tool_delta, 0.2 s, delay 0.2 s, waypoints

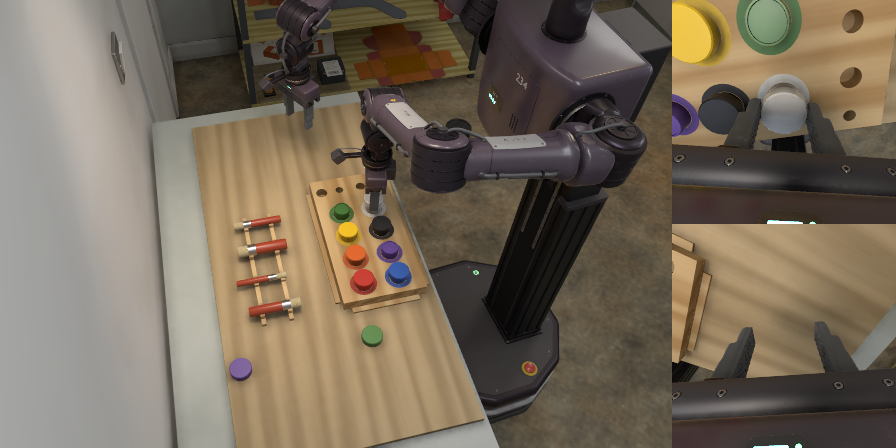R -88 1060 1181, 0 100 -1, -69 1 73, 60. L 94 1124 972, 0 100 0, 2 0 100, 45. Base. Camera 1204, 0 78 62, 100 0 0

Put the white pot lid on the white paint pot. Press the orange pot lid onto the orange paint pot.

R500500500500499500500 L498500507500500501490 B500500500
